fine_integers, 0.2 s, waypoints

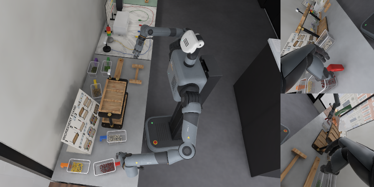R 330 -398 314, 29 -11 -95, 33 94 0, 44, tips 16 16 124, 26 77 125, 6 77 124, -13 41 66. L 514 430 90, 30 4 -95, -13 99 0, 44, tips 17 -17 124, 26 -77 125, 6 -77 125, -15 -77 121. Base. Camera 488 742 1462, -10 -54 -84, -99 12 5
32953,-39835,31430,4772,27880,-799,4409,1641,1613,12377,2624,7666,12499,560,7678,12450,-1313,4051,6644,51382,42986,9033,-1892,28289,271,4358,1684,-1684,12380,2625,-7675,12495,560,-7709,12457,-1528,-7705,12103,0,0,0

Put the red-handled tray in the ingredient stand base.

32962,-39778,31468,4771,27884,-802,4328,1652,1619,12379,2620,7670,12497,560,7682,12446,-1320,4049,6608,51978,42915,7033,-1855,28303,265,4314,1699,-1711,12387,2623,-7719,12503,560,-7690,12380,-1578,-7761,12099,-6,-2,-14
